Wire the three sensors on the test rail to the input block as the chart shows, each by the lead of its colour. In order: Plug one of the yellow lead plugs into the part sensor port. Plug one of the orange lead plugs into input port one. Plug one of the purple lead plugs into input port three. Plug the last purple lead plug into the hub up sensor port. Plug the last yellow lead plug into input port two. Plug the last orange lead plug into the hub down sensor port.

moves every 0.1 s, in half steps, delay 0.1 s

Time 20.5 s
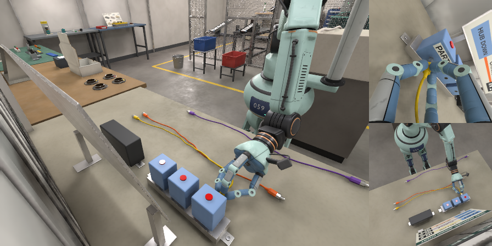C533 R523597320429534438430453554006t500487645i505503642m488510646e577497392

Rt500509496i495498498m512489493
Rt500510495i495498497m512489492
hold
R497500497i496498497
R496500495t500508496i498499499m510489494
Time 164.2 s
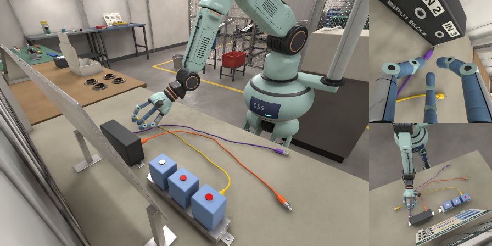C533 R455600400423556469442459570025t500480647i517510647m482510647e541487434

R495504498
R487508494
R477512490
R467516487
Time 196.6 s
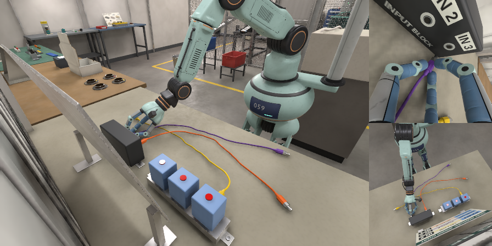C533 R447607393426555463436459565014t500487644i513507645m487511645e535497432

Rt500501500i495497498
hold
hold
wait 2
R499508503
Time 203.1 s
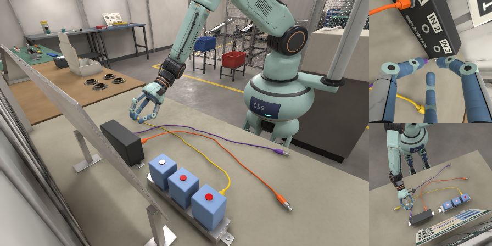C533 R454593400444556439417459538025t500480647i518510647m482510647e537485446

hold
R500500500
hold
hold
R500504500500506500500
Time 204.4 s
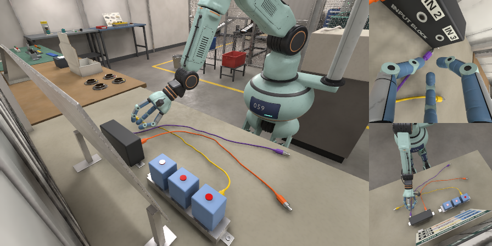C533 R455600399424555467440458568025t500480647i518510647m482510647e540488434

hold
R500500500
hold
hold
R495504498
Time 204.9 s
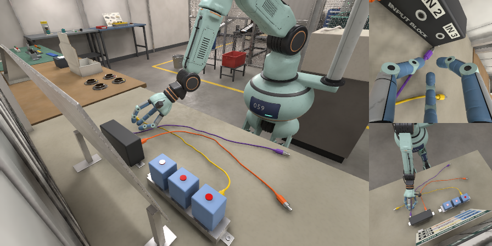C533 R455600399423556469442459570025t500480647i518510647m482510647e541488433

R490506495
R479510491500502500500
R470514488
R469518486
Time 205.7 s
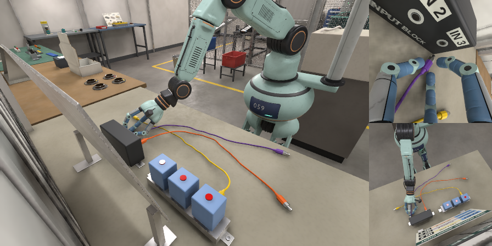C533 R445606395423555469442458570023t500481646i518510647m484511647e536497431

R497512499t500503501i496498500m503497500
R498512501t500503501i495497500m503496500
R498512501t500498501i498499500m500498500
R498512501t500500499i495497497m504496497
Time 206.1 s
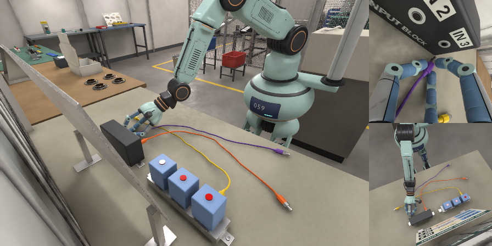C533 R445607394422555469442458570016t500486645i514508647m487510647e535498431

Rt500502499i494496496m505494496
R499512503m505494497
hold
Rm504493498
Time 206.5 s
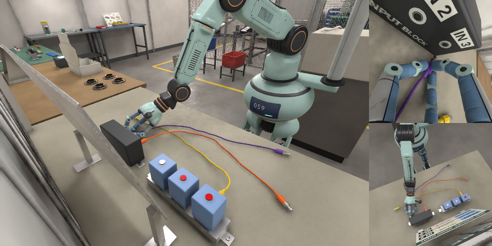C533 R445607394422555469442459570010t500487644i509505643m488511646e535498431

hold
hold
hold
R499508503
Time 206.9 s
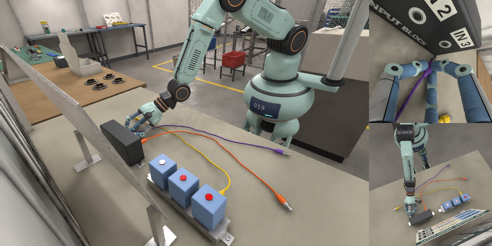C533 R445607394422555469442459571010t500487644i508505643m488510646e535498431

R499506503
R499504503
R501500502
R501494502502502499500
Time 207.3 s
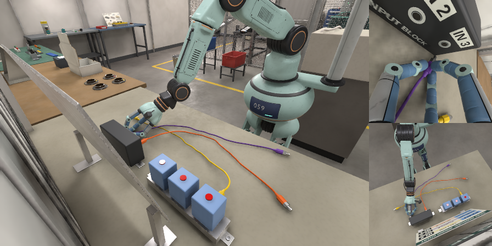C533 R445607394423555469442459570010t500486645i508505643m488510646e535498431

R501490502
R500484500t500501499i502501501m501496498
R500482500i503502502m500496499
R500480500t500502499
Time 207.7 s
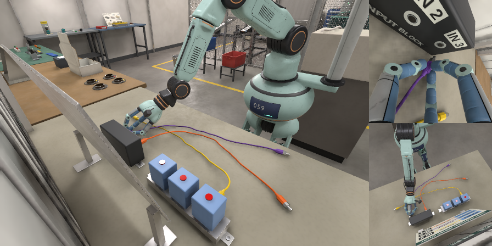C533 R445604395423556470443458571012t500484646i510505644m487508646e537495431

R500480500i501501501m501497499
R500480500
R500484500
R500492500
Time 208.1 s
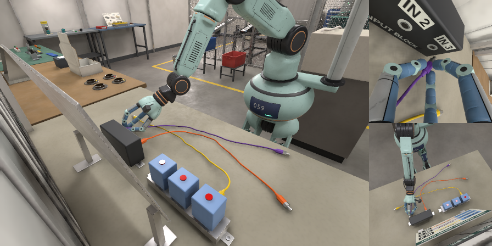C533 R445600394422556470443458571014t500484646i511506645m487508646e538492432

hold
hold
R505494507500496500500
R514486514500494500500
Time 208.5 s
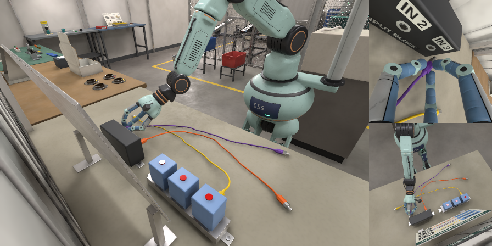C533 R446599395423556469442458570014t500484646i511506645m487508646e538492432

R524476523500490500500
R530470527500484500500
R531468529500476500500
R529474525500468500500
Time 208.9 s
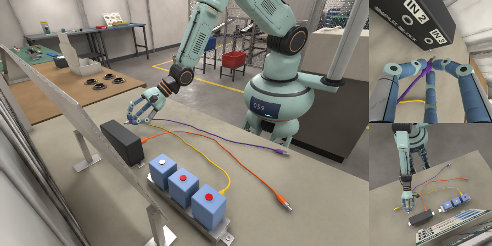C533 R452592401428556459433458561014t500484646i511506645m487508646e541484438

R518490514498464501500
R507504502498462501500
R493516488499466498500t500504499i499499500m503498499
R484522481499472498500i498499499m504497498
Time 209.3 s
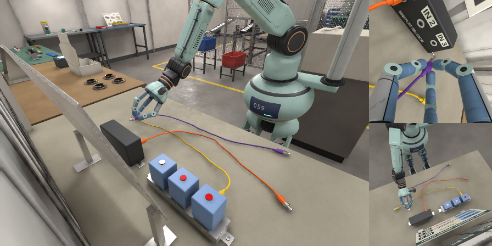C533 R454593400439555443421458544013t500484646i511506645m487508646e538485445

R481522477500482500500t500503499i499499500m503498499
R481518479500490500500m502497499
R486512486500494500500i501500500
R491508493
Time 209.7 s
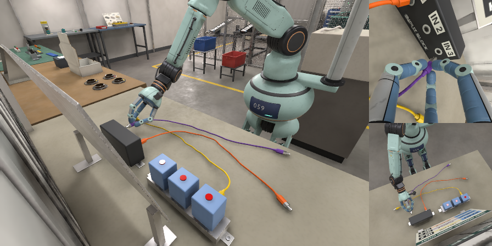C533 R450597396445555437416458536012t500485646i510505645m487509646e534491445

hold
R499500498
hold
hold
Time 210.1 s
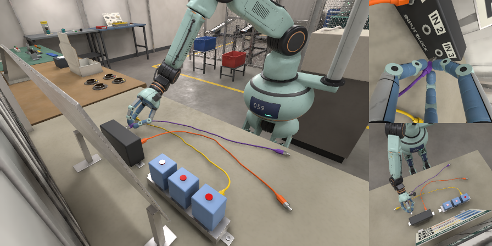C533 R449597396445555437417458536013t500485646i510506645m487509646e533492445

hold
hold
hold
hold
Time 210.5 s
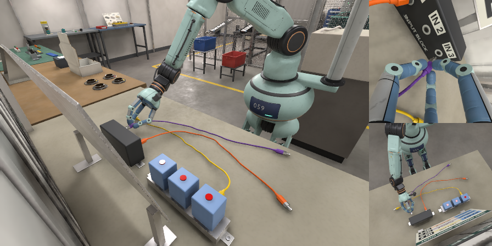C533 R449597396445555437417458536013t500485646i510506645m487509646e533492445

R497502497
R495502493498500501500
R494502490
R490500487
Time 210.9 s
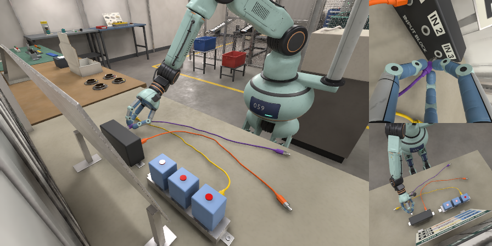C533 R449598394445554437417458536013t500485646i511506645m487509646e533493444

R489500489501502502500
R492500490
R495500493
R496500495
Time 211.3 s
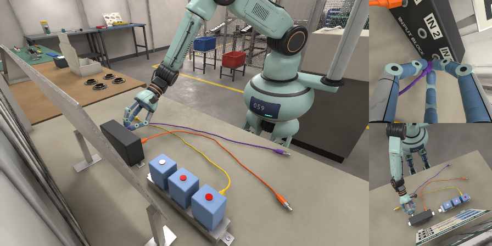C533 R447598392444554437417458537013t500485646i511506645m487509646e533494443

hold
hold
hold
R500500500493500505500t500504498i498499499m504497498
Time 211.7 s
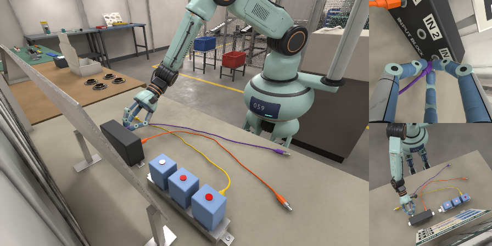C533 R447598392444554437417458537013t500485646i511506645m486509646e533494443

R500502500487500510500t500505498i497499499m505497498
R500504500484500515500m506496498
R500504500484500515500
R500502500484500515500t500505498i498499499m506495497
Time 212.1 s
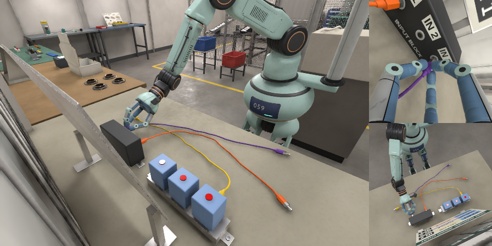C533 R447598392439540432422454542010t500486646i508505644m488509647e530498443

R498502501486500514500
R498502501492500507500t500506498i498498499m507494496
Rt500505498i499500500m505495497
R499500498t500506497i499499499m506494496
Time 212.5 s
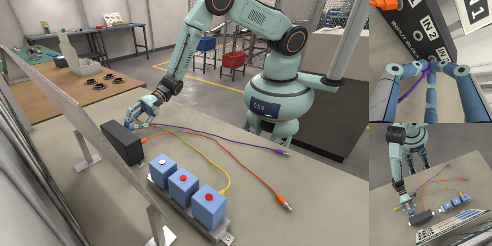C533 R447598392438534430424453545008t500486646i506504643m488509646e529501444

R497500497t500507496i498499498m508493495
Rt500508496i496498497m509492494
Rt500508496i496497498m511490494
Rt500509496i495497498m512489493
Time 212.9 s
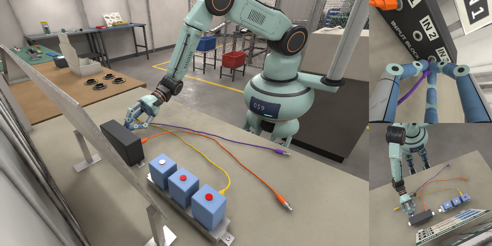C533 R446598392438534430424453545006t500487645i504502641m489510646e529501444

Ri496498498
Rm511489493
Rt500510495
R497500497
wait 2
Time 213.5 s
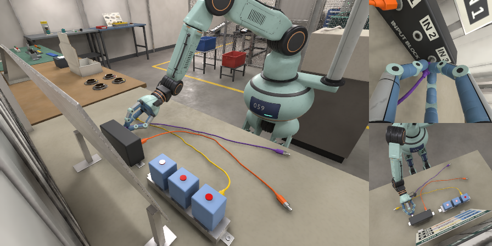C533 R446598392438534430424453545005t500487645i504502641m489509646e528501444

R495498498500492500500
R494498500500486500500
R494500502500488500500
R499500498500496500500m510488493
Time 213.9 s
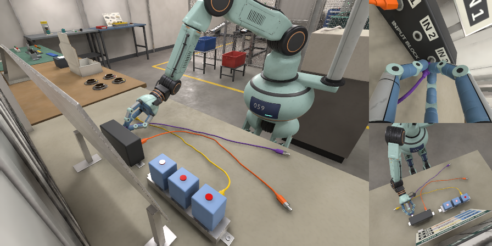C533 R446598392442534426421453540005t500487645i504502641m489509646e527502446

R503500492498514501500
R506500489498528501500
R505500492500520500500
hold
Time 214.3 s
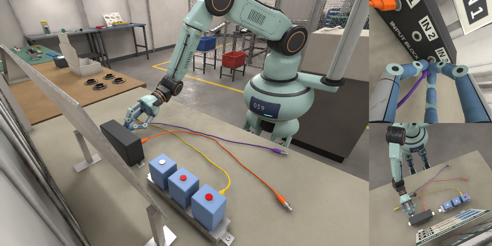C533 R447597391434534433427453549005t500487645i504502641m489509646e530500442

R496502500500494500500
R494500502500486500500
hold
R497500499500496500500m510487492
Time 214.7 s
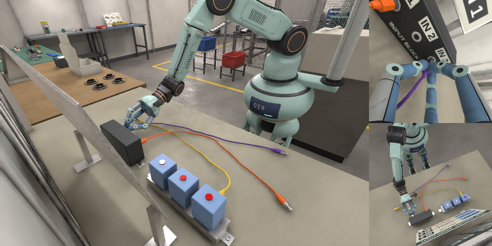C533 R446598392437534430424453545005t500487645i504502641m489509646e529501443

hold
hold
R496500500500492500500
R494500500500486500500
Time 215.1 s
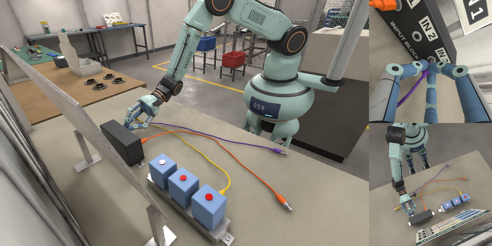C533 R446597392439534428423453543005t500487645i504502641m489509646e528501444

R494500500500488500500
R497500497500498500500
R502500493500514500500
R506502487500526500500
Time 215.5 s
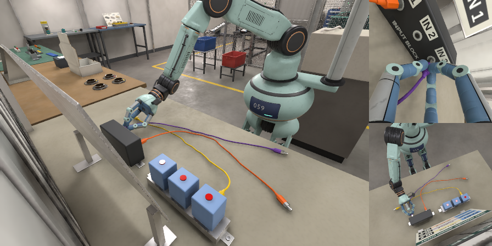C533 R446597392439534428423453543005t500487645i503502641m489509646e528502444

R505500490500520500500
Ri498499499m509486493
R496502500500494500500
R494502502500486500500
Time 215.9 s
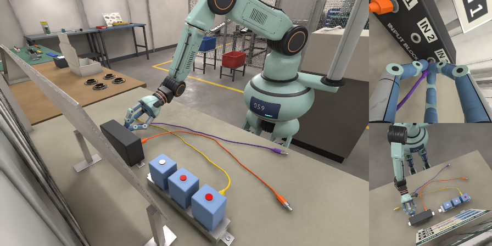C533 R446597391435534432426453548005t500487645i503502641m488508646e529500442

hold
hold
hold
Rt500508496m509491495
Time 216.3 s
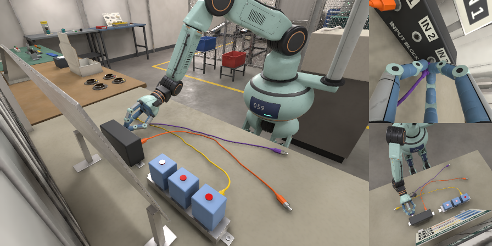C533 R446598391438534430424453545005t500487645i503502641m488508646e528501443

R499502498t500503499i499500500m503496499
R498504501t500499500i501501500m499500500
R498508501500502500500t500497500i503502500m497501500
R498510501500504500500
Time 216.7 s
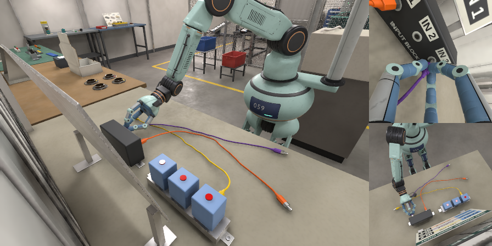C533 R446598392437534430424453545008t500485646i504502641m487509647e528502443

R498512501500504500500
R498508501
hold
hold
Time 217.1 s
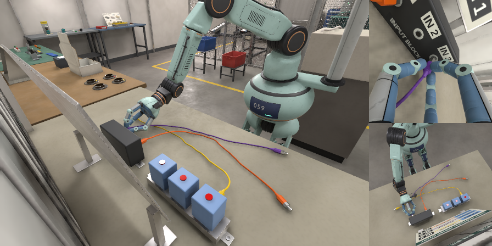C533 R446599392436533431425453547013t500483645i508504642m485510646e528503443

Rt500498501i508505505m504497500
hold
Rm504497500
Rm504497500
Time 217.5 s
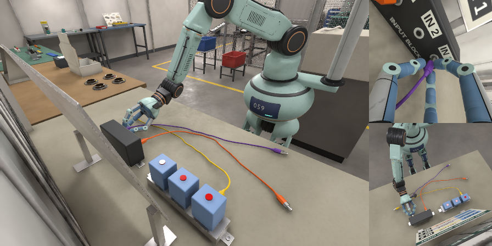C533 R445600392436534431425453547017t500481646i515508646m488507647e528503443

Rm504497500
Rt500505498i494497497m506496496
Rt500515493i481489489m518489487
Rt500517492i480489488m519489486
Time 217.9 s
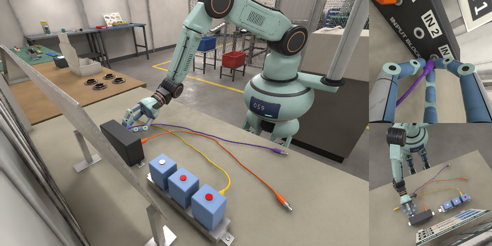C533 R445600392436534431425453547011t500483646i512507645m492505645e528503443

Rt500513494i485491491m515491490
Rt500516492i482489488m517489487
Rt500518490i479487485m520486484
hold
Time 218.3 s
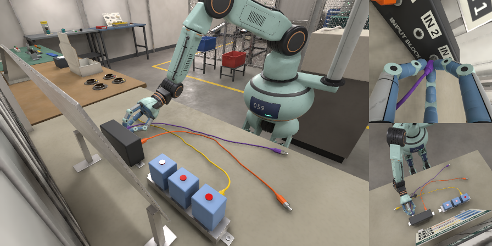C533 R445600392436534431425453547009t500484645i512507645m493505645e528503443

Rt500519489i477486483m521486483
R498502501500496500500t500523486i473484478m525483478
R494504502497488503500t500525484i470482475m528482475
R492504501497486503500
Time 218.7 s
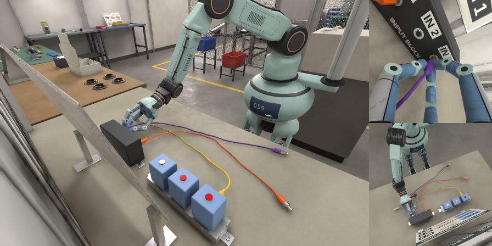C533 R445600392438532428424453545009t500485645i512507645m494505644e527504444

R490504495m527482475
R489502489i469483474
R488502485
R485502484
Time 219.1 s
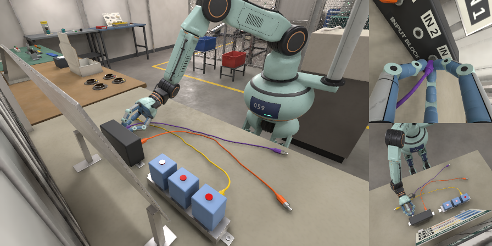C533 R444600391440531426423452542008t500485645i512506644m494505644e526506445

R485502484m526481476
R485502484
R489500487500500500500i470483476m528482474
R492502490
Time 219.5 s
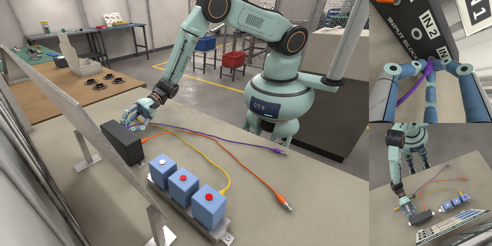C533 R443600391441531426423453542008t500485645i512506644m494505644e526507444

R499502496
R502504499
R503504501
hold
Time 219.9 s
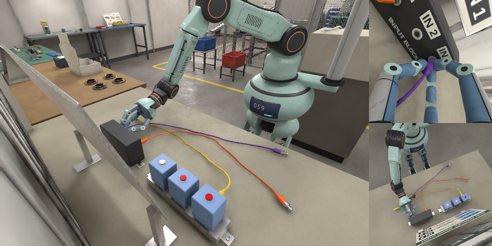C533 R444600391440531426423453542008t500485645i512507645m495505644e526506445

R503502501i469482474
hold
hold
R500500500500500500500
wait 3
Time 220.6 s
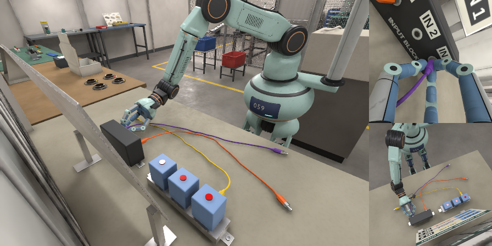C533 R444600391440530426423453543009t500484645i512507645m494505644e526506445

R500500500500500500500
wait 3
Rt500518490i477487483m520486483
Rt500505497i493496496m506495496
Rt500499500i501501500m499501500
Rt500497500i503501500m498502500
Ri502501500
hold
hold
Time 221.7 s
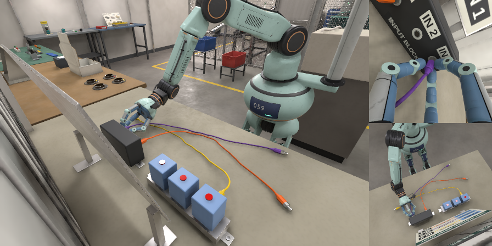C533 R444600391440530426423453543015t500481645i514508645m492507644e526506445

R507496506505500496500t500502500
R514490509510498492500
R526480511515492490500t500502500
R540472510520486486500
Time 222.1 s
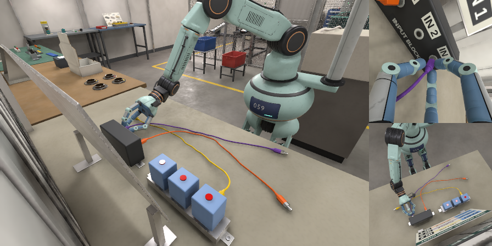C533 R447598392444538427420454538015t500483645i514508645m491508645e528500446

R559468503523476482500m501498499
R574468493526468484500t500499500i501501500m495501500
R585468486528462485500t500498501i502501501m493502501
R592468482531456486500t500497501i503502501m492503502
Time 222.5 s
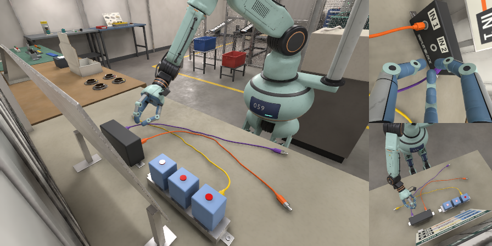C533 R463591392465557426410458511017t500482645i515509645m488508645e537486447

R595472480532454488500i502501501
R596476478531454490500t500498501
R603482477525452492500i501501501
R610488474520450497500
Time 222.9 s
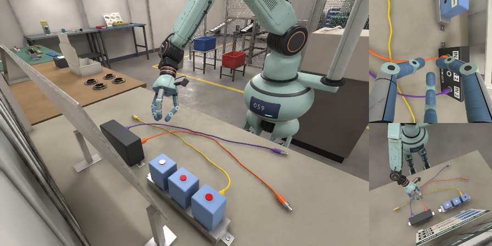C533 R485586388493573433411465472024t500480647i517510646m483510646e546476444

R615496475516448498500
R620500473514448499500
R622504472511448500500
R622508472509448501500
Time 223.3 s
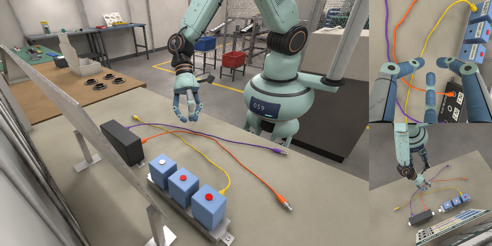C533 R514586382518581444431469434025t500480647i518510647m483510646e554470440

R615514475502450499500
R611518476493452494500
R603526479487456488500
R599532479482460486500
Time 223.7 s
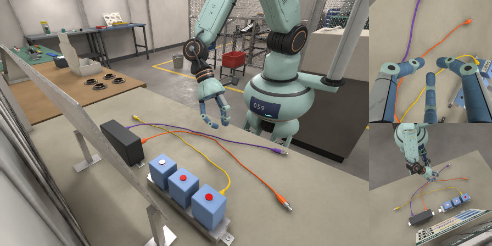C533 R538591377540576449456467417025t500480647i518510647m483510646e557471434

R596536478479460480500
R593536479479462478500
R583534481481466479500
R573528484485470482500
